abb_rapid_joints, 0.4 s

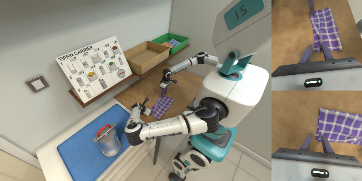R joints 75 29 -100 86 -103 72 -127, 479 -135 16, 0 0 -100, -12 99 0, 43. L joints 69 49 -103 93 -68 35 -62, 453 110 22, 7 -64 -77, -99 -11 0, 43. Torso joints 401. Base. Camera 30 641 900, 54 -49 -69, -70 -71 -5
T_ROB_R: MoveAbsJ [74.9,28.7,-99.7,86.0,-102.7,72.3,-126.7], vmax, fine, tool0;
T_ROB_R: g_MoveTo 42.7;
T_ROB_L: MoveAbsJ [68.7,49.5,-102.5,93.3,-67.8,34.6,-61.5], vmax, fine, tool0;
T_ROB_L: g_MoveTo 43.3;
Set_torso [401.1];
Set_base [0.0,0.0,0.0];

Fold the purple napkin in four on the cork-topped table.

T_ROB_R: MoveAbsJ [76.8,29.7,-98.9,87.9,-101.4,74.3,-126.4], vmax, fine, tool0;
T_ROB_L: MoveAbsJ [70.5,51.4,-101.3,94.2,-66.7,37.5,-61.7], vmax, fine, tool0;
